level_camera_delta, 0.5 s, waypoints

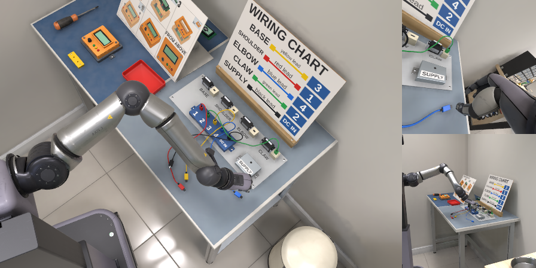R 152 1191 373, 7 100 5, 100 -7 0, 14, tips 13 21 105, 13 57 106, 5 36 62, -8 34 55. Base. Camera 1286, 2 91 42, 100 -2 0

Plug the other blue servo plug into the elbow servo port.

R495500496452452493499t500499500i500500500m500500500r500500500 B500500500
